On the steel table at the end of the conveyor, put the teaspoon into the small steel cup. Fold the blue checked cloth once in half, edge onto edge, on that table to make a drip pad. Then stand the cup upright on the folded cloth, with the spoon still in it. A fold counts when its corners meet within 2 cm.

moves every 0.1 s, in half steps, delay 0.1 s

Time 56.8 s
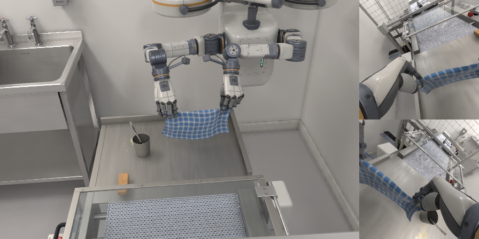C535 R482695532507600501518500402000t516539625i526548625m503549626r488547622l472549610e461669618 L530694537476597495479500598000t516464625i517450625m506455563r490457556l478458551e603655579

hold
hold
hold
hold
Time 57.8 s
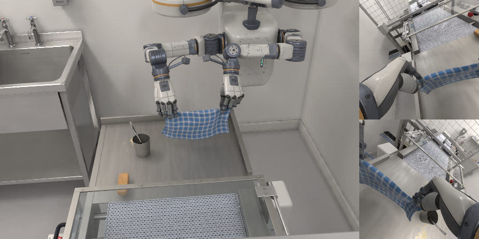C535 R482695532507600501518500402000t516539625i526548625m503549626r487547622l472549610e461669617 L530694537476597495479500598000t516464625i517450625m506455563r490457556l478458551e603655579

Re504518488
Re504520488
Re504520488
Re502520488
Re502522488
Re503522486
R500500500502500501500e519584458 Le500500500
Re525598452
Re526600457
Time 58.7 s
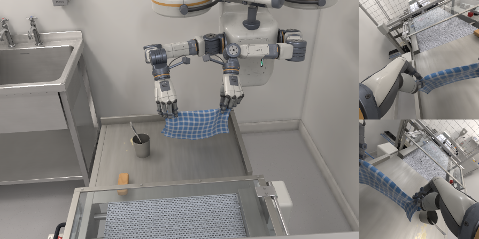C535 R484694532505600501520500402000t516539625i526548625m503549626r488547622l472549610e462673614 L530694538476597495479500598000t516464625i517450625m506455563r490457556l478458551e603655579

R484510501497506494500e523588473 L500500491
R484512487484506492500 L504500475502500501500
R493506469471504494500 L504500462504500502500
R504498462468500497500 L504500457
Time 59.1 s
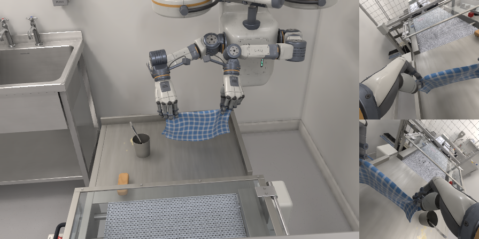C535 R482695529508599493518491402000t516539625i526548625m503549626r488547622l472549610e464686612 L531694534475597496479499598000t516464625i517450625m506455563r490457556l478458551e603656579

R504498462466500496500 L506500458502500501500
R504500462466500496500 L507500456504500502500
R504502462466500496500 L505502455
R505502460466500496500 L505502455501500503500
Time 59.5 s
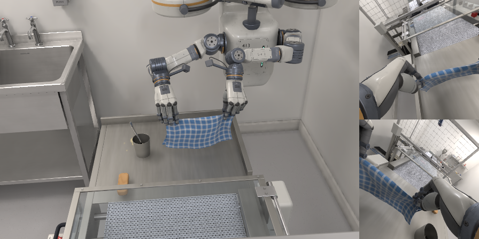C535 R484695519511594468517466407000t516539625i526548625m503549626r488547622l472549610e464690615 L532694524474597498479496598000t516464625i517450625m506455563r490457556l478458551e599658579

R504506466470500498500 L504504462501500503500
R502512474474500498500 L504510471
R499518488479500498500 L503516486502500501500
R499524506485500499500 L499520506504498502500
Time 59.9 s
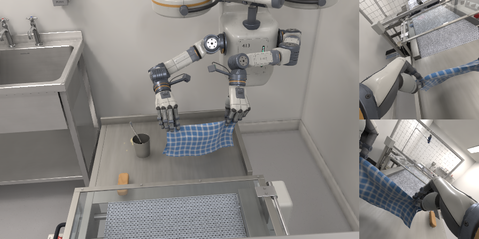C535 R484696512513585449517447417000t516539625i526548625m503549626r487547622l472549610e466696618 L532696517473596499479495598000t516464625i517450625m506455563r490457556l478458551e597660579

R498526521489500499500 L499522520505498503500
R499524529489500499500 L498524526505500503500
R499526533489500499500 L498524530504500502500
R497528541494500499500 L496526538504500502500e523504494
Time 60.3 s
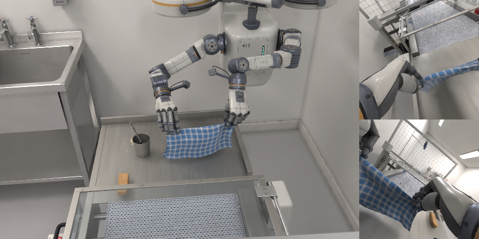C535 R484701517513579441516439422000t515539625i526548625m503549626r488547622l472549610e465701628 L532701521471596503479491597000t516464625i517450625m506455563r490457556l478458551e600662578

R494530546 L494528546503500504500
R493530548500500500500 L495528549
R495530549 L495528549
R495530549 L495528549499500502500
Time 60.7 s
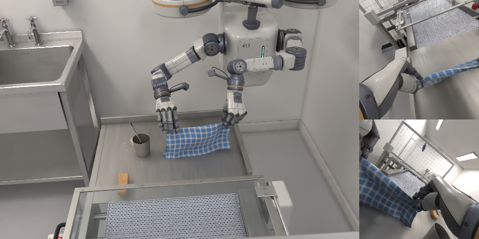C535 R483708527513578439516437424000t515539625i526548625m503549626r488547622l472549610e467707639 L531707531470595504479490597000t516464625i517450625m506455563r490457556l478458551e605664577

R495534549 L495532549
R497538546504498500500 L494536546497500501500
R496540543507498499500 L495540545496500500500
R494542542509500500500 L495542545496500500500
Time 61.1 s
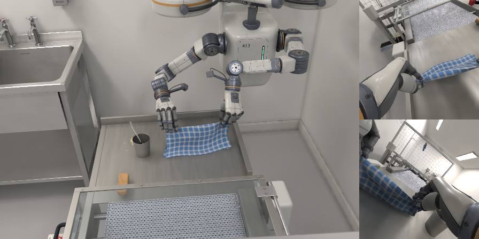C535 R482715537514579440516439423000t515539625i526548625m503549626r488547622l472549610e472711649 L530715542469595502479491597000t516464625i517450625m506455563r490457556l478458551e607668576

R496538543511500501500 L495540545494500499500e498526499
R496530543514500503500 L494532546492500498500e490536502
R494522542519500503500 L494522546490500497500e492538503
R496516543521500502500 L495516549488500498500e487532504
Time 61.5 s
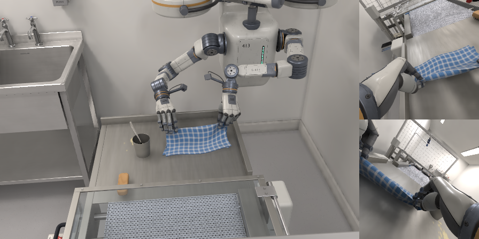C535 R480723547512584447516446417000t515539625i526548625m503549626r488547622l472549610e474711657 L529723552469595496479497598000t516464625i517450625m506455563r490457556l478458551e605675576

R496514538524500501500 L495516545488500498500e484526505
R495518531524500501500 L495520536489500499500e486530506
R497522523523500503500 L496524529492500498500e489540508
R498524517525500504500 L497526523494500499500e493546510
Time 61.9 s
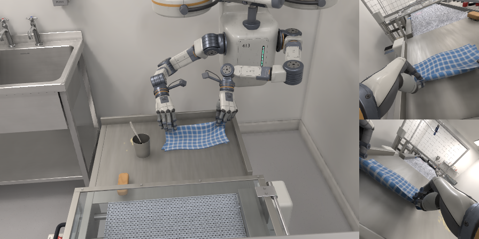C535 R479727556511592463517461409000t515539625i526548625m503549626r488547622l472549610e472707659 L528727560470595488479506598000t516464625i517450625m506455563r490457556l478458551e602682578

R499520511521500502500 L499522515e495538509
R500510504511500501500 L499512506
hold
hold
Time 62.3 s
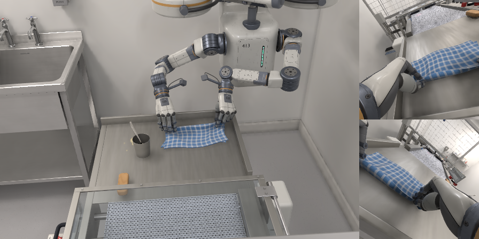C535 R479730558510596474517473405000t515539625i526548625m503549626r488547622l472549610e470705658 L527730563471594486479508597000t516464625i517450625m506455563r490457556l478458551e602687579

hold
R500498500t502520492i495491496m501497498r499503501l499503501 L500498500498500499500t502479492i504520491m500500501
Rt500497500i497509502m500517502r498517503l495516503 L500496500t500494497i501503498m500501504r500501504l501501503
R500498500t499467502i499535504m500538503r498542502l497538500 L500496500t499513500i498477502m500500506r500504505l501503505
Rt501455500i501548502m500547500r500546499l501543495 Lt499521500i498472501m500502508r500502508l501502507
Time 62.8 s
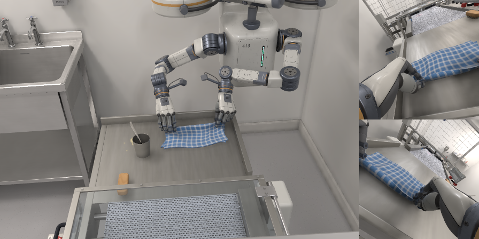C535 R479730558510596474517473405000t514539625i524549625m504553626r486553623l470555611e470705658 L527730563471595485479509597000t516465625i517450625m506456564r490457557l478458552e601687579

R500500500t501456497i500543498m501533497r501529498l503527494 Lt499522500i498473499m500501507r500501506
Rt501463493i497522496r502513497l502515494 Lt500512500i499487499m500500505l500500503
Rt500470492i497509497m500505498r502507498l502507497 Lr500500502l500500502
R498512504t500476493i498506498l502504498 L498498499i500499500
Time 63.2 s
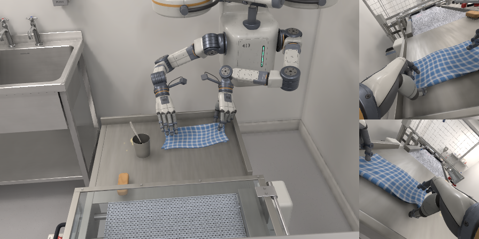C535 R479728558510596474517472406084t516498625i522595627m504599625r487597623l470598606e469704657 L528730563471594485479509597032t515486624i515420625m506457574r490460565l479461559e602687579

R498496504t500482494m500501500l501501499 L498482499
R499474502t500490497i500506498 L500462500t500499500
R495454493498502499500t500505502 L509452500501502498500
R486446484503506499500t499513505 L521450498502502496500e517456489
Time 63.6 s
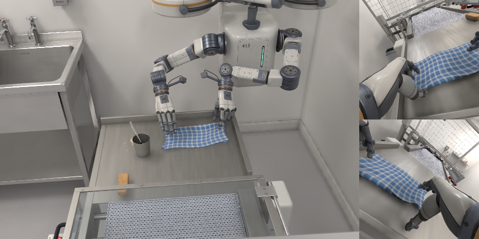C535 R479725558510596474517473405096t516479620i521596627m504601625r488601622l473597606e468703656 L528724563471595485479509597033t515486625i515420625m506456574r490460566l479461560e602684578

R469444464508514497500t499512504 L542448492504504493500e538426483
R455444448513522497500 L562446489506506489500
R448442439514526498500 L574444487506506488500e568416495
R442444434515528497500 L582442486507506486500e574418500
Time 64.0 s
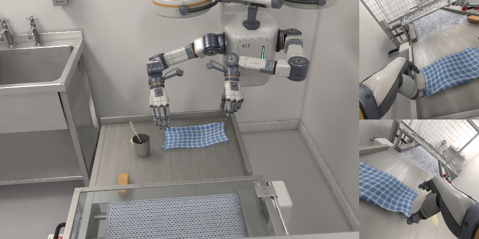C535 R471713549509598480505480402092t515492624i521597627m504601625r488601622l473597606e460690643 L538713562476597489483507598032t515486625i515420625m506456574r490460566l479461560e613668575

R439460430517530498500 L583442487506506483500e576446505
R437476427517530498500 L584444485506508483500e574450513
R437490429517530498500 L582444486508508484500e574442522
R441498436514528498500 L581442488507506486500e570456525
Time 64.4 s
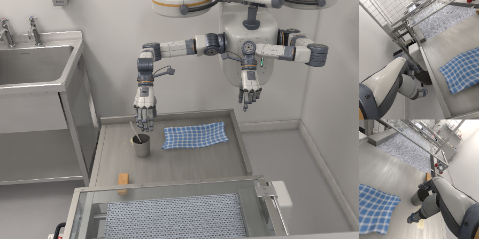C535 R458705534508599492483494402091t515493624i521597627m504601625r488601622l473597606e459666626 L557700559487599494489504599032t515486625i515420625m506456574r490460566l479461560e630655578

R460514455509518500500 L578444488506506485500e561470525
R481526476504510500500 L572450488506506485500e552476525
R490522493 L555462490506504489500
L535474493504504493500
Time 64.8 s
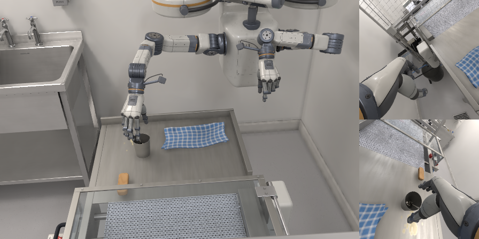C535 R450708527509600498471501404091t515493624i521597627m504601625r488601622l473597606e462659617 L574688556498600499494501600032t515486625i515420625m506456574r490460566l479461560e642650584

R500504500 L518488496
L505496498
hold
hold
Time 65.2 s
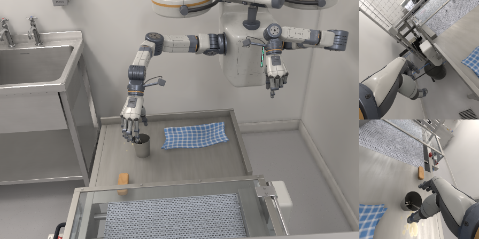C535 R450708526508600498471500404091t515493624i521597627m504601625r488601622l473597606e462659618 L578686556500600500495500600032t515486625i515420625m506456574r490460566l479461560e644649584

R503514499
R504528497
R502538496
R504540497
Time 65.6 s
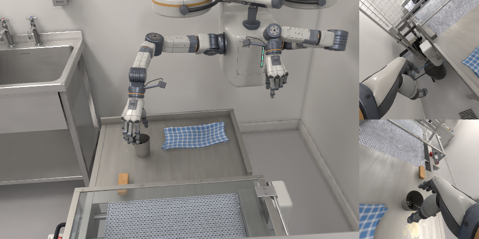C535 R450712526508600498471500404091t515493624i521597627m504601625r488601622l473597606e462660617 L578686556500600500495500600032t515486625i515420625m506456574r490460566l479461560e643649584

R504536497
R503528499
R501516498
hold
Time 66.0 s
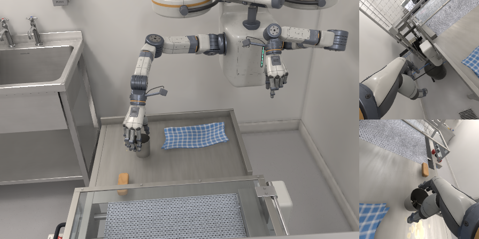C535 R451720526508600498471500404091t515493624i521597627m504601625r488601622l473597606e462661616 L578686556500600500495500600032t515486625i515420625m506456574r490460566l479461560e643649584

hold
hold
Rt500505500i500502499m500495500r500495500l500495502
Ri500502499
Rt500504500m500495500r500495500l500494502
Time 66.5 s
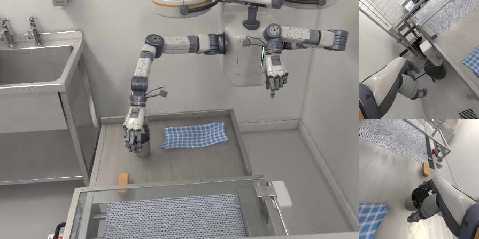C535 R451720526508600498471500404084t515497625i520595627m504597625r488597622l473591608e462661616 L578686556500600500495500600032t515486625i515420625m506456574r490460566l479461560e643649584

Rt500504500i501504498m500495500r500495500l499495501
Rt500505500m500495500r500495500l499497500
Ri500509498m500495500r499495500l499500499
Rt500504500m500495500r499495500l499503498
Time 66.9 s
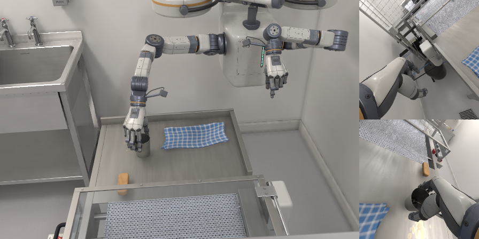C535 R451720526508600498471500404077t515502625i521596627m504591625r488591622l473583611e462661616 L578686556500600500495500600032t515486625i515420625m506456574r490460566l479461560e643649584

Rt500504500m500495500r500495500l499503498
Rt500504500m500495500r500495500l499503498
Rt500504500m500495500r500495500l499508498
Rt500504500m500495500r500495500
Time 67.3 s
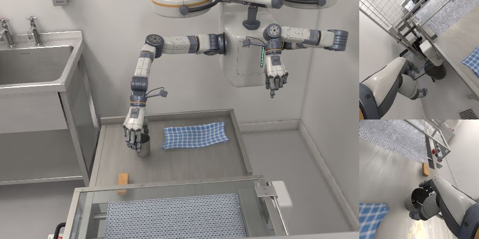C535 R451720526508600498471500404072t515507625i521602626m504585625r487585622l473584611e462661616 L578686556500600500495500600032t515486625i515420625m506456574r490460566l479461560e643649584

Rt500504500m500495500r500495500
Rt500501500m499500500r500505500
Rt500507500i500498501m500499500
Rt500514499i500495501m500497499
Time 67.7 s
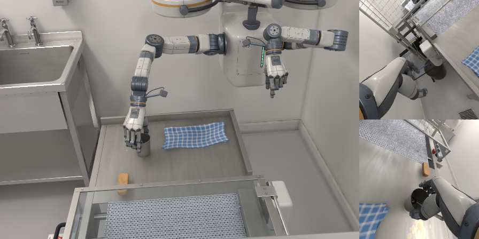C535 R451720526508600498471500404069t515508625i521601626m504584625r487586622l472590609e462661616 L578686556500600500495500600032t515486625i515420625m506456574r490460566l479461560e643649584

Rt501517499i500493502m501495499l500499500
R500488500t500514499m500493499
R500466500t500513499i500495501m500488499r500498500
R510446503m500486498l500499500
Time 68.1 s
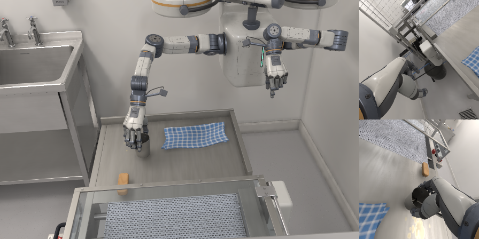C535 R451716526508600498471500404062t516514625i521594627m503587626r487588622l472589609e462660616 L578686556500600500495500600032t515486625i515420625m506456574r490460566l479461560e643649584

R524438510i500497500m501486498l500498501
R546448519t499513498
R570472530i500499500m501487498r500499500
R586492538l500501500
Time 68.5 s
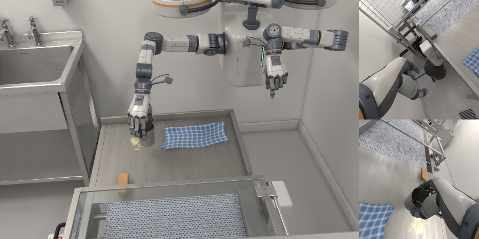C535 R461706529508600497471500404060t516513624i520591628m504586626r487586622l472587610e460660622 L578686556500600500495500600032t515486625i515420625m506456574r490460566l479461560e643649584

R590500540
R593502539
R593502537
R593502539
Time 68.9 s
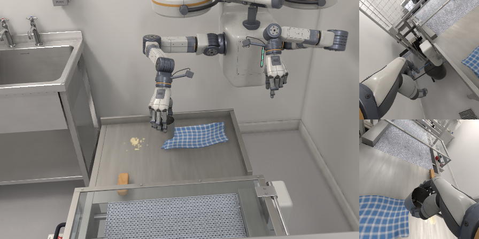C535 R479706537508600497471500404060t516513624i520591628m504586626r487586622l472588610e459663626 L578686556500600500495500600032t515486625i515420625m506456574r490460566l479461560e643649584

R591502538500500500500e501498494
R587506536
R577512531t498513499i500499500l500502499
R554524521
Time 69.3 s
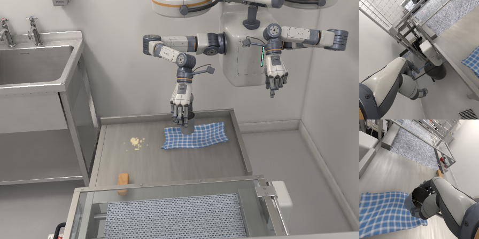C535 R500707546508600497471499404060t516513624i520591628m504586626r487586622l472588610e460661624 L578686556500600500495500600032t515486625i515420625m506456574r490460566l479461560e643649584

R528540512
R509544505
R502534501
R500526500
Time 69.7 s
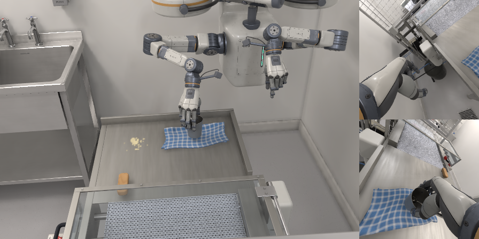C535 R504716547508600497471500404060t515513625i520590628m504586626r487586622l473586610e460661622 L578686556500600500495500600032t515486625i515420625m506456574r490460566l479461560e643649584

R500518500
R500512500
hold
hold
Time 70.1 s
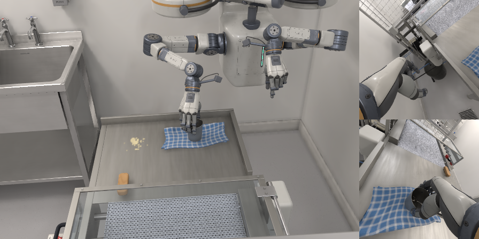C535 R504719547509600497471500404060t515513625i520590628m504586626r487586622l473586610e460662622 L578686556500600500495500600032t515486625i515420625m506456574r490460566l479461560e643649584

hold
R500500500t499507499m501493499l500502500
Rt499500500m500499500l500501500
Rt500498500i500502500m500502500r500502500l500502499
Rt500496500i500505500m500504500r500505500l500503499
Rt501484500i500507499m500512500r500513500l500509497
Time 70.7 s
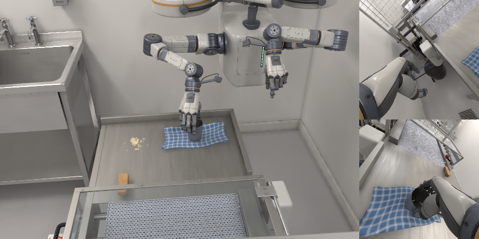C535 R504719547509600497471500404064t514511625i520592628m504588626r487587622l473587610e460662622 L578686556500600500495500600032t515486625i515420625m506456574r490460566l479461560e643649584

Rt501483500i500509498l500508497
Rt500489499i500508498m500507499l499508497
Ri500503499m500501499l499506498
R500490500i500498500
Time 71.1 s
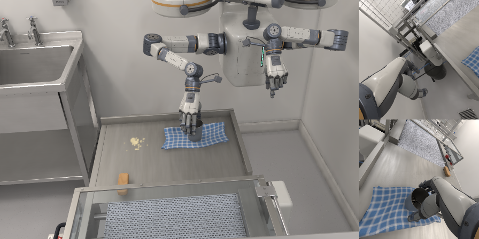C535 R504719547509600497471500404090t515495624i521602625m504599625r487598622l473595607e460662622 L578686556500600500495500600032t515486625i515420625m506456574r490460566l479461560e643649584

R500470500i500496500
R500450500
R500434500
R500424500
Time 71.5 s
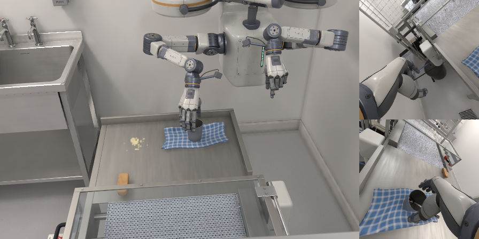C535 R504711547509600497471500404088t515495624i520598626m504598625r487599622l473597606e460660623 L578686556500600500495500600032t515486625i515420625m506456574r490460566l479461560e643649584

R501420503
R502422514
R503426533
R505430547
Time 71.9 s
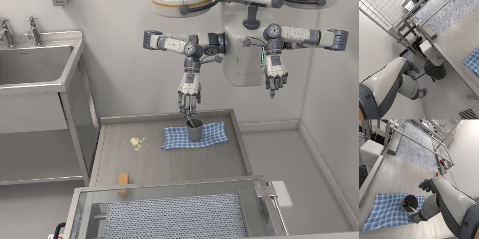C535 R504694549508600497471500404088t515495624i520598625m504598625r487599622l473597606e460656625 L578686556500600500495500600032t515486625i515420625m506456574r490460566l479461560e643649584

R507436556
R507448551
R505464539
R502480521
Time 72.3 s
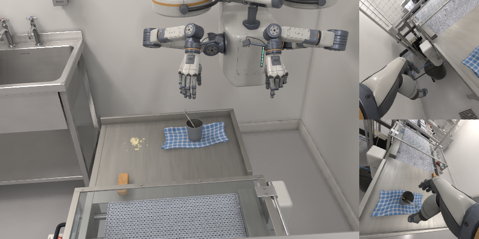C535 R505681560508600497471499404088t515495624i520598625m504598625r487599622l473597606e460656628 L578686556500600500495500600032t515486625i515420625m506456574r490460566l479461560e643649584

R501492507
hold
R500500500
hold
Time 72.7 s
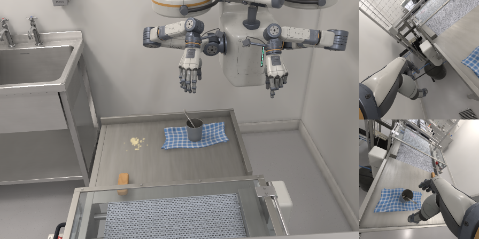C535 R506679562508600497471500404088t515495624i520598625m504598625r487599622l473597606e460656629 L578686556500600500495500600032t515486625i515420625m506456574r490460566l479461560e643649584

hold
hold
hold
hold
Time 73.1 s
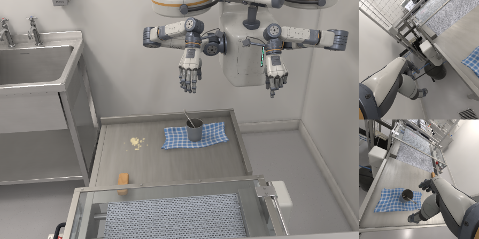C535 R506679562508600497471500404088t515495624i520598625m504598625r487599622l473597606e460656629 L578686556500600500495500600032t515486625i515420625m506456574r490460566l479461560e643649584

hold
hold
hold
hold
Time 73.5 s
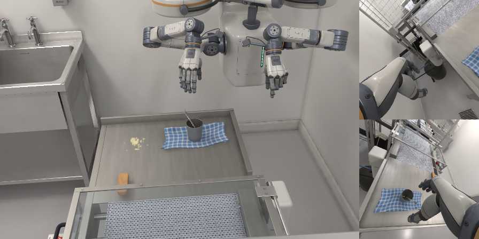C535 R506679562508600497471500404088t515495624i520598625m504598625r487599622l473597606e460656629 L578686556500600500495500600032t515486625i515420625m506456574r490460566l479461560e643649584

done
